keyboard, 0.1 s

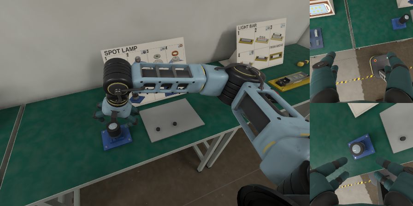R -132 417 319, -21 96 18, 97 22 -3, 56, tips 19 -36 119, 19 36 119, -19 36 119, -19 -36 119. L -458 260 -3, -4 91 42, 99 -3 17, 112, tips 19 66 131, 19 -66 131, -19 -66 131, -19 66 131. Base. Head -23 46. Camera 582, 0 72 69, 100 0 0

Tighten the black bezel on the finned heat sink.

R> d3 r2 s2
